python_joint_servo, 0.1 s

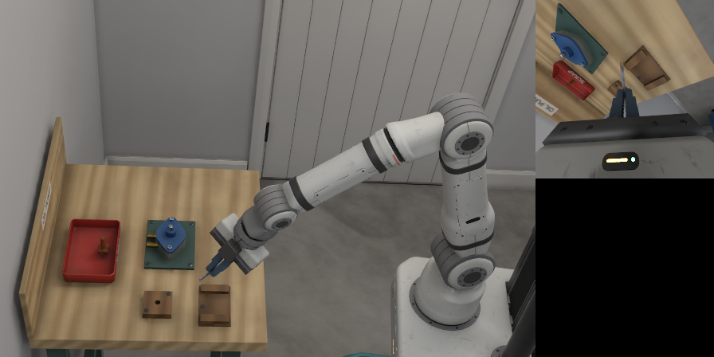R joints -17 11 114 -14 28 -31, 585 134 107, 48 3 -88, -75 53 -39, 4. Torso joints 374. Camera 493 1197 1427, 1 -71 -70, -99 -10 9
arm.servo_j([-0.295, 0.185, 1.985, -0.236, 0.497, -0.538])
arm.gripper.move(0.004)
torso.move(0.374)

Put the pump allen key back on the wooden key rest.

arm.servo_j([-0.333, 0.181, 2.026, -0.258, 0.430, -0.799])
arm.gripper.move(0.000)
